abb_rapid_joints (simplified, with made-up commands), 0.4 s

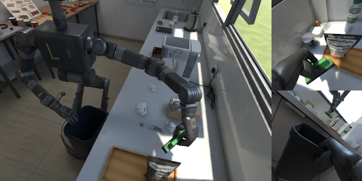R joints 4 29 -57 109 -134 28 145, 232 64 685, 11 40 -91, 25 87 42, 0, tips 14 37 124, 27 51 124, 5 53 125, -12 55 121, -27 62 109. L joints 33 79 -10 62 76 -74 19, 427 689 970, 2 -30 -95, -76 -63 18, 12, tips 15 -31 124, 18 -59 126, 4 -58 125, -12 -55 122, -27 -54 109. Torso joints 280. Base. Camera 797 510 1583, -73 -6 -68, -14 99 7
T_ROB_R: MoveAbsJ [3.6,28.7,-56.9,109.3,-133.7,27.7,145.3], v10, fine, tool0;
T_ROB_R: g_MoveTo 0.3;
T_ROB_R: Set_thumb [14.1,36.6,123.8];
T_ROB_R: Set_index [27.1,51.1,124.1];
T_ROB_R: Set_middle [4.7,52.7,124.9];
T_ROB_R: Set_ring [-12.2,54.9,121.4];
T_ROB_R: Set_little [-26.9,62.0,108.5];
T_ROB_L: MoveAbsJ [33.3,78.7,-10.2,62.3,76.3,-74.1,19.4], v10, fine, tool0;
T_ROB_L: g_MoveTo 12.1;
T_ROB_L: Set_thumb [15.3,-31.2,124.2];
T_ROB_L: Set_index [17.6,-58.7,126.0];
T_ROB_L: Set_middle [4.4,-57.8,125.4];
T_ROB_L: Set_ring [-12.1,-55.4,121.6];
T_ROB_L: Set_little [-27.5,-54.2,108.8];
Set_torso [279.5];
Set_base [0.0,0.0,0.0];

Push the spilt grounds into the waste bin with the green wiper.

T_ROB_R: MoveAbsJ [2.3,28.5,-58.7,110.3,-134.8,27.2,144.6], v80, fine, tool0;
T_ROB_R: g_MoveTo 0.0;
T_ROB_R: Set_thumb [17.7,72.7,104.7];
T_ROB_R: Set_index [19.8,40.6,119.8];
T_ROB_R: Set_middle [4.9,43.5,119.6];
T_ROB_R: Set_ring [-11.4,47.5,118.5];
T_ROB_R: Set_little [-26.9,61.3,108.4];
T_ROB_L: MoveAbsJ [46.4,75.0,-14.5,55.2,67.3,-79.3,20.4], v150, fine, tool0;
T_ROB_L: g_MoveTo 0.1;
T_ROB_L: Set_thumb [17.5,-59.2,113.2];
T_ROB_L: Set_index [19.6,-37.8,117.1];
T_ROB_L: Set_middle [4.6,-53.9,123.8];
T_ROB_L: Set_ring [-11.7,-52.5,120.7];
T_ROB_L: Set_little [-27.4,-53.7,108.7];
Set_base [0.1,0.0,0.0];
